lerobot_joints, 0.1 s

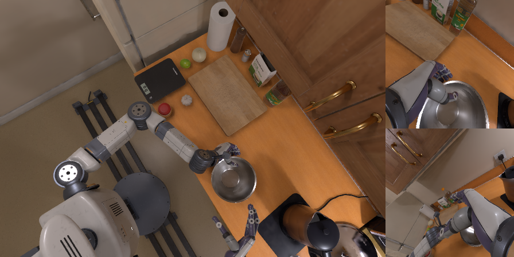R joints 49 63 -10 130 -104 55 -78, 485 -176 1282, 26 94 -21, 96 -26 4, 96, tips 15 -12 123, 21 106 124, 4 106 125, -13 107 122, -28 104 102. L joints 74 18 -71 96 37 -81 143, 642 -58 1022, 37 -71 -60, -66 -65 38, 42, tips 15 -18 125, 21 -75 125, 4 -75 125, -12 -76 122, -27 -78 109. Torso joints 671. Camera 438 15 2018, 11 14 -98, 85 -53 2
{"right_j1.pos": 49.1, "right_j2.pos": 63.3, "right_j3.pos": -10.4, "right_j4.pos": 130.4, "right_j5.pos": -103.9, "right_j6.pos": 55.4, "right_j7.pos": -78.1, "right_grip.pos": 100, "right_thumb_x.pos": 14.9, "right_thumb_y.pos": -12.0, "right_thumb_z.pos": 123.1, "right_index_x.pos": 21.1, "right_index_y.pos": 105.6, "right_index_z.pos": 124.2, "right_middle_x.pos": 3.9, "right_middle_y.pos": 106.3, "right_middle_z.pos": 125.3, "right_ring_x.pos": -12.6, "right_ring_y.pos": 106.7, "right_ring_z.pos": 121.6, "right_little_x.pos": -28.1, "right_little_y.pos": 104.4, "right_little_z.pos": 102.2, "left_j1.pos": 73.9, "left_j2.pos": 17.5, "left_j3.pos": -70.7, "left_j4.pos": 96.2, "left_j5.pos": 37.3, "left_j6.pos": -80.8, "left_j7.pos": 142.8, "left_grip.pos": 43, "left_thumb_x.pos": 15.1, "left_thumb_y.pos": -18.3, "left_thumb_z.pos": 124.5, "left_index_x.pos": 21.0, "left_index_y.pos": -74.9, "left_index_z.pos": 125.2, "left_middle_x.pos": 4.1, "left_middle_y.pos": -75.2, "left_middle_z.pos": 125.2, "left_ring_x.pos": -12.5, "left_ring_y.pos": -76.1, "left_ring_z.pos": 121.7, "left_little_x.pos": -27.2, "left_little_y.pos": -78.1, "left_little_z.pos": 109.5, "t1.pos": 671.4}

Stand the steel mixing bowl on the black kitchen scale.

{"right_j1.pos": 49.0, "right_j2.pos": 63.3, "right_j3.pos": -10.3, "right_j4.pos": 130.4, "right_j5.pos": -103.9, "right_j6.pos": 55.4, "right_j7.pos": -78.1, "right_grip.pos": 100, "right_thumb_x.pos": 14.9, "right_thumb_y.pos": -12.0, "right_thumb_z.pos": 123.1, "right_index_x.pos": 21.1, "right_index_y.pos": 105.6, "right_index_z.pos": 124.3, "right_middle_x.pos": 3.9, "right_middle_y.pos": 106.3, "right_middle_z.pos": 125.3, "right_ring_x.pos": -12.6, "right_ring_y.pos": 106.7, "right_ring_z.pos": 121.6, "right_little_x.pos": -28.1, "right_little_y.pos": 104.3, "right_little_z.pos": 102.2, "left_j1.pos": 70.6, "left_j2.pos": 16.7, "left_j3.pos": -72.6, "left_j4.pos": 95.2, "left_j5.pos": 33.5, "left_j6.pos": -78.2, "left_j7.pos": 144.2, "left_grip.pos": 44, "left_thumb_x.pos": 15.2, "left_thumb_y.pos": -17.8, "left_thumb_z.pos": 124.2, "left_index_x.pos": 20.9, "left_index_y.pos": -75.0, "left_index_z.pos": 125.1, "left_middle_x.pos": 4.1, "left_middle_y.pos": -75.5, "left_middle_z.pos": 125.9, "left_ring_x.pos": -12.5, "left_ring_y.pos": -75.4, "left_ring_z.pos": 121.7, "left_little_x.pos": -27.1, "left_little_y.pos": -78.1, "left_little_z.pos": 109.5, "t1.pos": 671.3}
